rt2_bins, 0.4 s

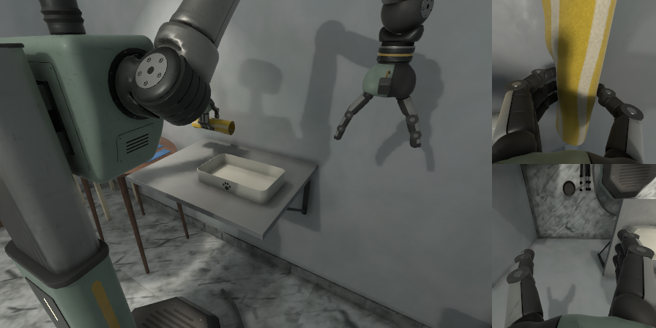R 312 -580 1144, 0 0 -100, 0 100 0, 126, tips 0 -75 145, 23 74 147, 0 74 147, -23 74 147. L 729 165 947, 34 -3 -94, 93 -9 34, 56, tips 0 42 145, 23 -32 147, 0 -32 147, -23 -31 147. Base. Camera -263 -568 1338, 78 42 -46, 47 -88 -2

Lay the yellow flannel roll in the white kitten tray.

0 128 128 128 128 128 128 0 128 128 128 128 128 128 128 128 128 128 128 128 122 121 128 129 132 128 172 128 128 128 128 128 128 128 128 128 128 128 128 128 128 128
